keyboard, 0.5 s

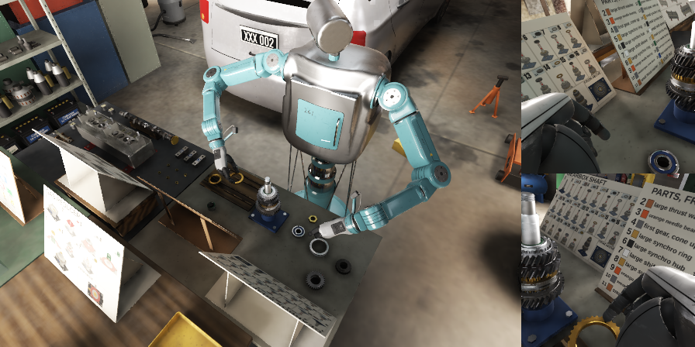R -149 958 869, 48 87 -11, -23 0 -97, 28, tips 15 17 125, 15 75 126, 7 45 64. L 176 974 607, -21 86 46, 91 0 42, 45, tips 15 -6 125, 15 -88 126, 6 -43 74. Base. Camera 1105, -3 74 68, 100 4 0

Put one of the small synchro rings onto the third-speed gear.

R> d55 r89 s45 e1 x15
